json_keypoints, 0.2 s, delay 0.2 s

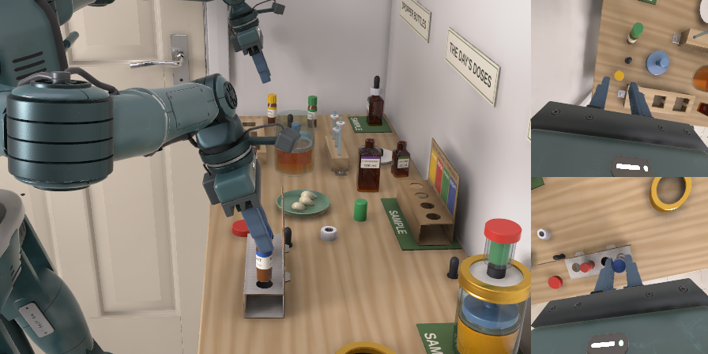R 448 -175 118, 34 -1 -94, -3 -100 0, 20. L 471 587 125, 35 -2 -94, -3 -100 0, 34. Base. Camera 429 -1000 589, 2 91 -42, 100 -3 0
{"right": {"points": [407.4, -174.0, 230.3, 449.0, -155.1, 117.6, 447.7, -195.1, 117.5]}, "left": {"points": [429.7, 589.0, 237.8, 470.4, 560.0, 125.3, 472.2, 614.3, 125.1]}, "base": [0.0, 0.0, 0.000]}

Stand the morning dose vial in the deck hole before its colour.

{"right": {"points": [407.7, -172.2, 195.0, 449.1, -156.1, 82.2, 448.1, -190.4, 82.2]}, "left": {"points": [441.9, 589.4, 183.6, 483.1, 561.6, 71.4, 484.8, 613.5, 71.1]}, "base": [0.0, 0.1, 0.000]}
